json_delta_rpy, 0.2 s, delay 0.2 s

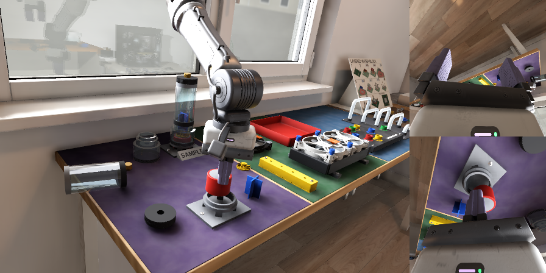R 223 -164 82, 0 0 -100, 1 -100 0, 0. L 522 164 284, 0 0 -100, 0 -100 0, 94. Base. Camera 752 -178 360, -93 -6 -36, -10 99 10

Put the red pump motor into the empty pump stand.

{"right": {"position": {"x": -18.8, "y": -5.9, "z": 3.5}, "grip": 0.43}}
